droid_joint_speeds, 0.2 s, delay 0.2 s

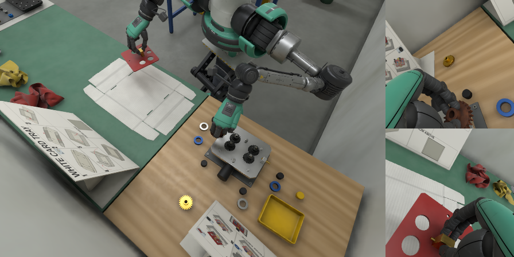R joints 108 55 -83 132 66 -91 80, 444 -124 168, 0 0 -100, 100 -8 0, 9, tips 14 37 124, 24 60 125, 6 61 125, -10 43 56, -22 42 51. L joints 131 99 -108 133 65 -83 58, 423 381 148, 0 -1 -100, -91 -41 1, 11, tips 14 -33 124, 24 -58 125, 6 -59 125, -10 -43 56, -22 -41 51. Torso joints 217. Base. Camera 719 588 766, -32 -37 -87, -79 61 3

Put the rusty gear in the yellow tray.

[0.00, 0.00, 0.00, 0.00, 0.00, 0.00, 0.00, 1.00, 0.000, 0.000, 0.000, 0.000, 0.000, 0.000, 0.000, 0.000, 0.000, 0.000, 0.000, 0.000, 0.000, 0.000, 0.000, -0.01, 0.05, 0.00, -0.35, -0.22, -0.21, 0.24, 1.00, 0.000, 0.000, 0.000, 0.000, 0.000, 0.000, 0.000, 0.000, 0.000, 0.000, 0.000, 0.000, 0.000, 0.000, 0.000, 0.000, 0.000, 0.000, 0.00]
